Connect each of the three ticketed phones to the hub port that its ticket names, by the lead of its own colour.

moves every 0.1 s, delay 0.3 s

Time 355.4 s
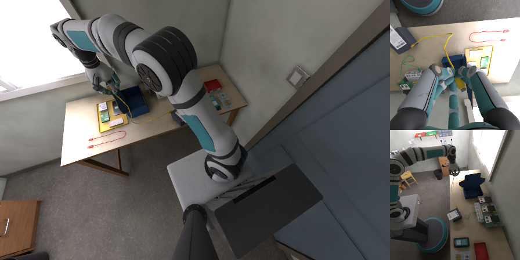C562 R398620369497600504427495568018t500488644i508498643m515513645r486512645l490498644e484542312

R505513511499525500500t500504499i496501498m493496497r507497497l504501498
R506514512499525500500t500504498m493496496
R507515512499525500500i496501498r507496497
R508516513499525500500t500499500i502498501m496501499r504501499l499499501
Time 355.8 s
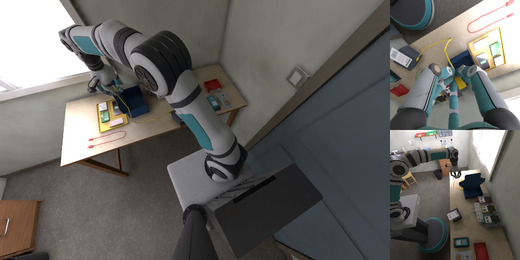C562 R398626374499600503457497590020t500487645i510497644m515515646r486513646l489497644e482545315

R509517514499525500500i502498501
R512521514499524500500
R514523515499523500500l499499500
R517525515499520500500t500504498i496501498m493497497r507496497l504501498
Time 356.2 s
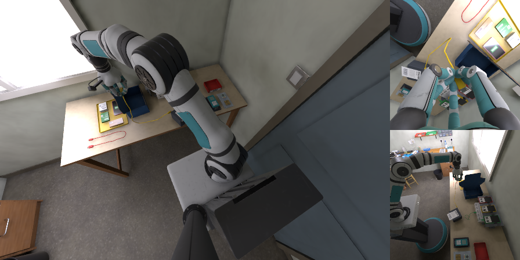C562 R401633379500600501494499600019t500487645i509498644m515514645r486513645l490498644e481548319

R519527515500516500500m493496497l504501497
R522528515501513500500i496501498
R522529514501511501500t500499501i502498501m496501500r504501500l498499501
R522529514500511501500
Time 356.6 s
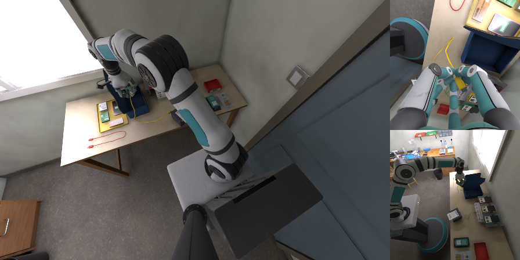C562 R407644386500600499526500597019t500488645i509498643m515514645r486513645l490498644e481551323

R521529514500511500500r504501499
R520529515500508500500
R519530514500504500500t500503498i496501498m493496496r507496496l504500498
R518531514500500500500
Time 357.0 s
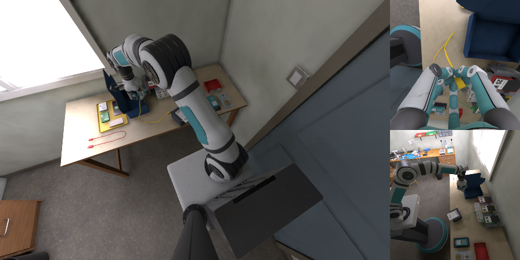C562 R416657392500600500542500591020t500487645i510497644m515514646r486514646l489497644e483553328

R516532513501496500500t500503498i496501498
R515533513501493500500t500499500i501499501m496501500r504501500l499499501
R514533512500491500500
R514532512500490500500
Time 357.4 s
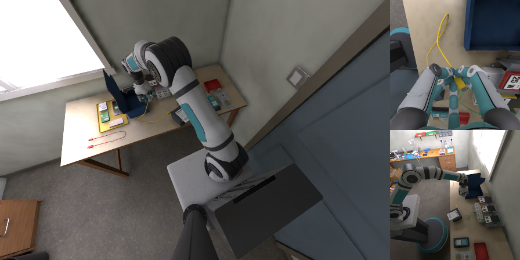C562 R422669398500600499547500588018t500488645i509498643m515513645r486513645l490497644e483556332

R514532512500490500500l499499500
R513529511501491501500t500504498i496501497m493497496r507496496l504501497
R511524509501493501500m493496496
R507515505500495500500i496501498l504501498
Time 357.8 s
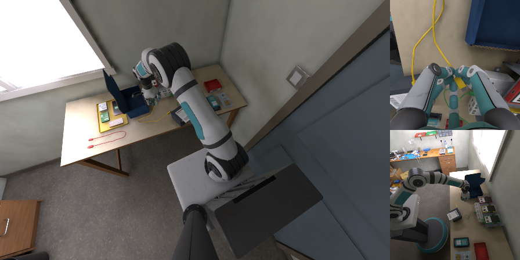C562 R429686404500600500534500594020t500486645i510497644m515514646r485514646l489497644e482565340

Rt500499501i502498502m496501500r504501500l498499502
R502500500r504501500
Rl498499501
hold
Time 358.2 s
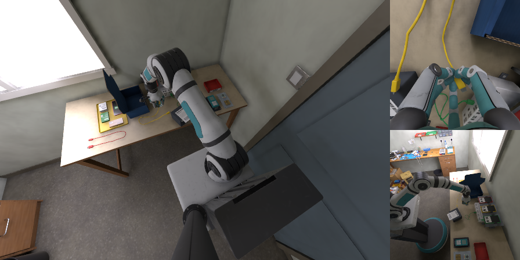C562 R432695407500600500525500597018t500488644i508498643m514513645r486512645l491498643e481569343

Rt500504498i496501498m493497497r508496497l504501498
Ri495501497m493496496r508496496l505501497
hold
Rt500499500i502499501m496501499r504501499l498499501
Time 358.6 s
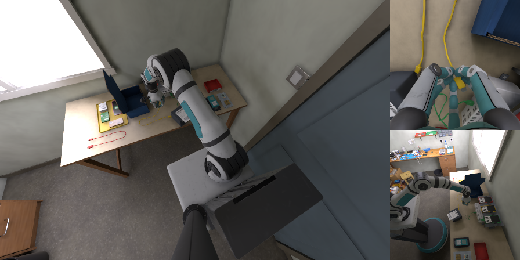C562 R432695407500600500525500597020t500486646i510497644m515514646r485514646l489497644e481570343

hold
hold
hold
Rt500504498i496500498m493496497r507497497l504501498
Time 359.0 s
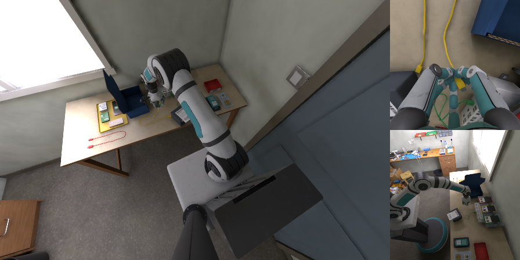C562 R432695407500600500525500597019t500487645i509498644m515514645r486513645l490497644e481570343

hold
hold
R502505500500495500500t500499500i501499500m495500499r505500499l499499500
R503510500500489500500t500499501i502499501m496501500r504501499l498499501
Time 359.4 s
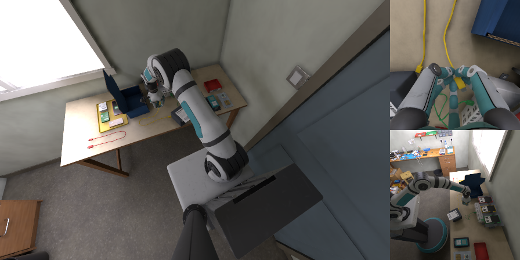C562 R432695407500600500525500597019t500488645i509498644m515514645r486513645l490497644e481570343

R504514501500487500500
R504514501500487501500i501499501
R504513500499490501500t500511493i486504491m487488490r513488490l514504491
R502510500499494500500t500521485i473508478m479476478r521477478l527508478
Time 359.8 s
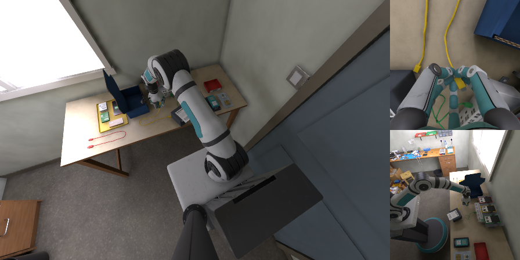C562 R433698408500600500515500599020t500487645i510498644m515514646r486513645l489497644e481572345

R501509500498498500500t500522483i472508475m477475474r523475475l528508475
R501508499t500516489i479505483m481480481r519480481l521505483
R502505499499500500500t500505494i489501491m488490489r513488488l510502491
Rt500488501i509495502m500505499r501503498l490496502
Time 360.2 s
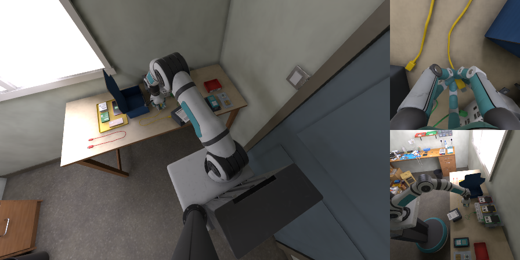C562 R433703408500600499503501600013t500491643i505500641m514510644r486510644l493499641e480575346

Rt500476504i524490506m508516504r493514503l475491506
Rt500477505i526491507m510517505r491517504l474492507
Rt500485503m507514504r493514504
Rm502508502l491497502
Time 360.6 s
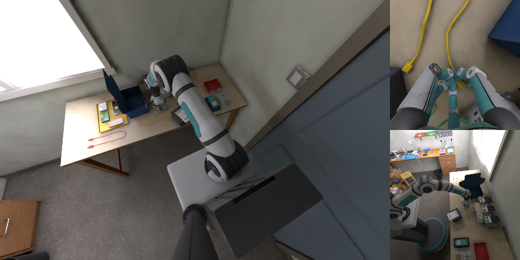C562 R433706408500600497502503600015t500485642i507498640m513510642r488511642l491497640e480577347

R501499500t500499500i505498501
Ri504498501l499499500
Ri504498501
Rt500501500i505498501m498500500r501501500l501499500
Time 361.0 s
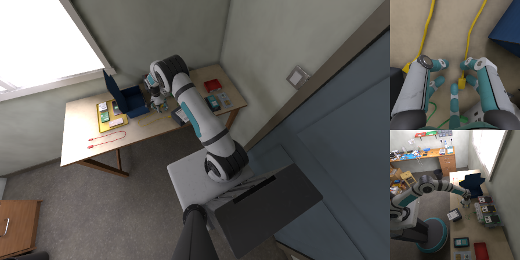C562 R433706408500600497502503600050t500466646i529491646m521526646r480526646l468491647e480577347

R501498499
Rl501500500
R501498499i504498501
R501498499
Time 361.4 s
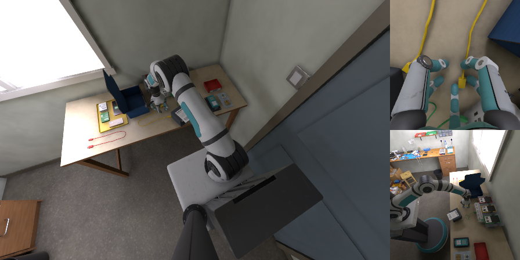C562 R433705408500600497502503600051t500467646i531490646m521527647r480526646l468490647e480577347

R501497498i501499501m498500499
R501496498i498501500m499500500
R501496497
R501494497i497501499m501500500
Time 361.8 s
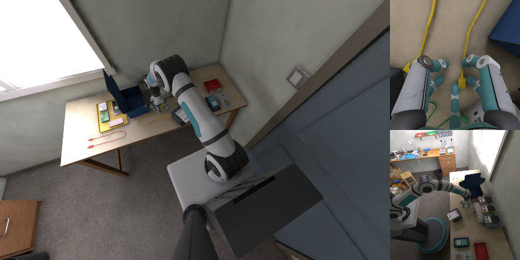C562 R433705408500600497502503600050t500467646i534488647m520527647r481527646l469490647e480577347

R497490497498500500500
R493485497496500500500
R491484496495500500500
R492484497496500501500
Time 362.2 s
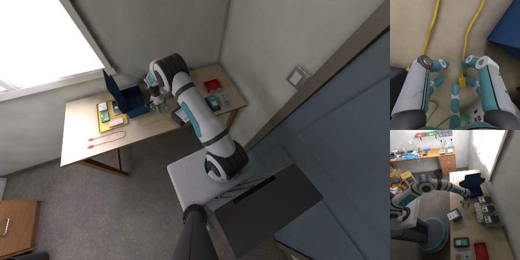C562 R433702407500600496502504600050t500467646i532489647m519527646r481527646l469490647e480575346

R495490498497500501500
hold
hold
hold
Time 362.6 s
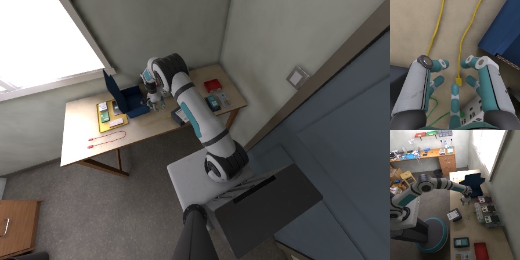C562 R429697405499599490502510599050t500467646i531489646m520527646r481527646l469490647e480575346

hold
R501499502500507500500
R500500504500514500500
R499500505500518500500
R499501505500521500500
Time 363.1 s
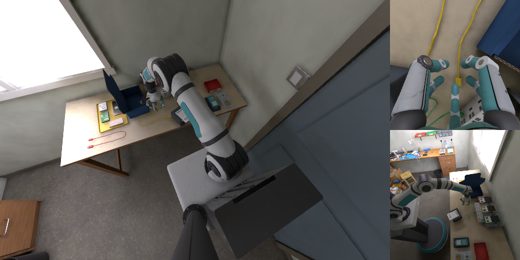C562 R429697406499599489506511599050t500467646i531489646m520527646r481527646l469490647e480575346

R499501506500523500500
R499501506500522500500
R499500506501519500500
R499500504501516500500
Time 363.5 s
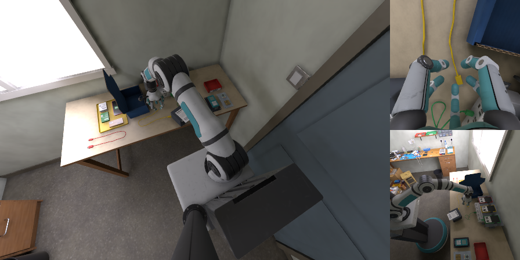C562 R428698408496599490536511593050t500467646i531489646m520527646r481527646l469490647e480577347

R500499502500509501500
R501499500500503501500
hold
hold
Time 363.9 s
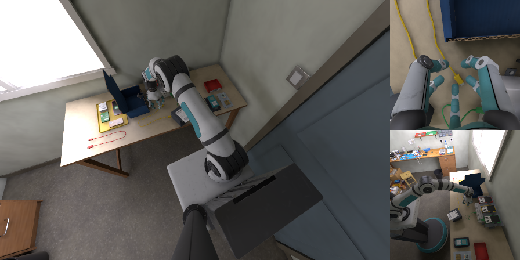C562 R427698410494599491556510582050t500467646i531489646m520527646r481527646l469490647e480578348

hold
R506506497500501500500
R510514495t500501500i499501500m499499500r500499500l502501500
R509517496500501500500t500504500i496502500m497496500r502496500l505502500
R505515498t500504500
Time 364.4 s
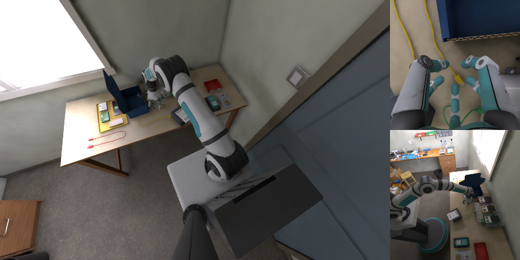C562 R427698410494599492556510582050t500467646i531489646m520527646r481527646l469490647e481577348

R502509500t500501500i499500500m499499500r501499500l502500500
Rt500508497i489503495m493491495r507491495l511503495
Rt500515493i479507490m487483490r513483490l521507489
R501499499t500519491i475508486m485479486r516479486l525508485
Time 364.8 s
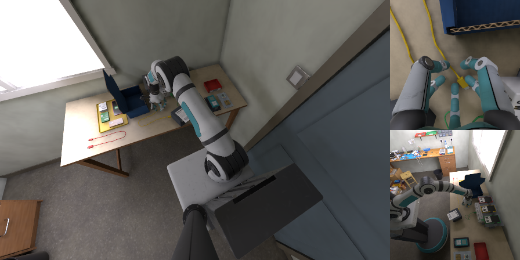C562 R429705409494599491557510581043t500471646i528491646m517523646r482524646l473491647e480580349

Rt500512494i484505491m488486490r513486490l516505491
Rt500487506i515495508m505513506r496512506l483495508
Rt500485508i517495511m502516507r497515507l483495511
Rt500492507i511497510m501512506r498512506l488496510
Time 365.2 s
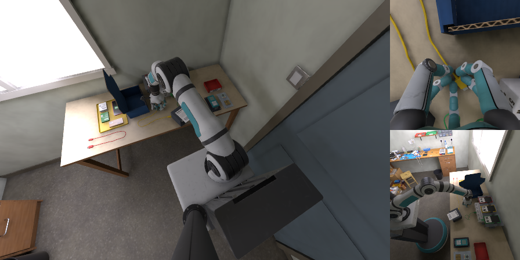C562 R429706409494599492557510581016t500486639i508497636m514509640r486509640l493498636e480580349

Rt500505502i499501503r500504502l502500504
Rt500511500i492503500l508502501
Rt500507500i495502500m500501500l505502500
Rt500506500i495501500l505502500
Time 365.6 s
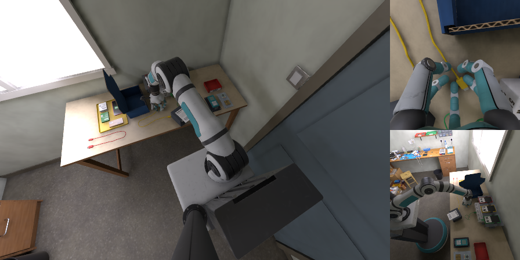C562 R429705409494599492557510581037t500474647i522493647m516521646r484521646l479493646e480580349

Rt500503498i497501498m497496498r504496498l504502498
Rt500505497i493502496m494492497r506493497l508502496
Rt500504497r506493497l507502496
Rt500503499
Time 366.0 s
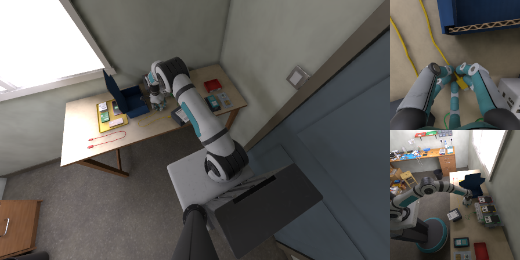C562 R429705409494599492557510581030t500484647i515495647m516521646r484521647l485495647e480580349

hold
Rl502500499
hold
hold
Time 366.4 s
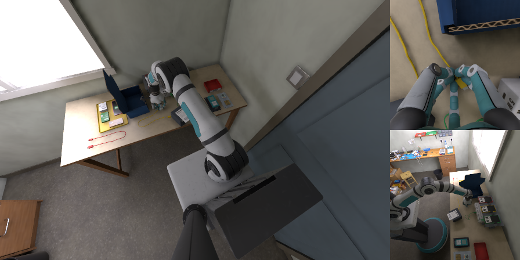C562 R429706409494599492557510581020t500488645i511497644m515515645r485515645l491497644e480580349

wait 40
R501500500
hold
hold
R502500499
hold
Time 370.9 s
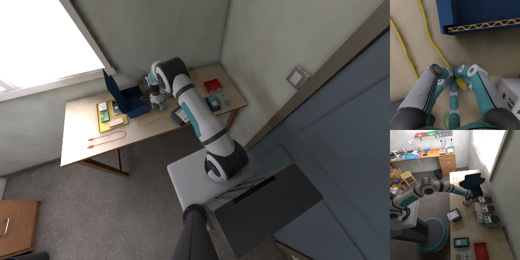C562 R429706409494599492557510581020t500488645i511497644m515515645r485515645l491498644e480580349

R501501499
R501502499
hold
R501503499
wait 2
R501501499
R501499499
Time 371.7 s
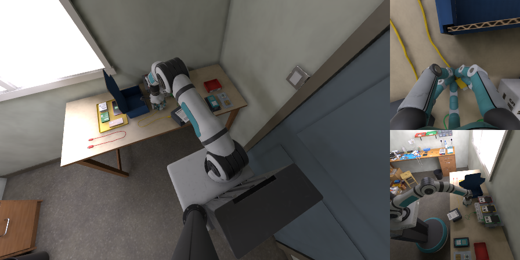C562 R429706409494599492557510581019t500488645i511497644m515514645r485514645l491498644e480581349

R501498499
R502496499
R502493499
R501490500
R501489500
R501489499
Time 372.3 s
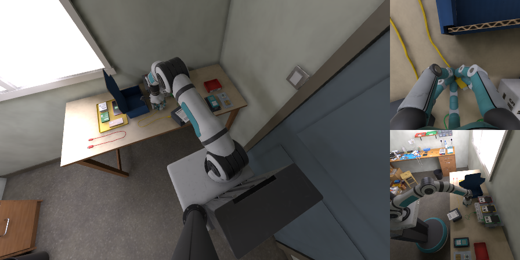C562 R430705409494599492557510581020t500488645i510497644m515515645r485514645l491498644e481579349

R501489499
R501490500
R501494500
hold
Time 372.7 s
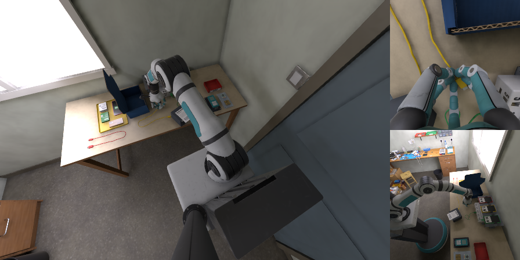C562 R429702409494599492557510581020t500488645i510497644m515515645r485514645l491498644e481577348

hold
hold
hold
hold
hold
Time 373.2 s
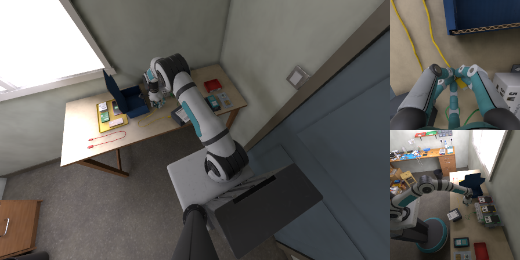C562 R429699409494599492557510581019t500488645i510497644m515515645r485514645l491498644e481576347

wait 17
R503499502500494500500
R505500505501487500500
R505500507501482499500
R505500507501479499500
R506500507501479500500
R506500507501479500500
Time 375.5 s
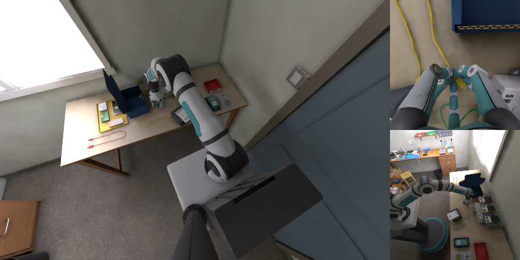C562 R430700411496600491543509590019t500488645i510497644m515515645r485514645l491498644e481578348

R506500508502479500500
R505501508502479500500
R505501507501479500500
R505501508501479500500
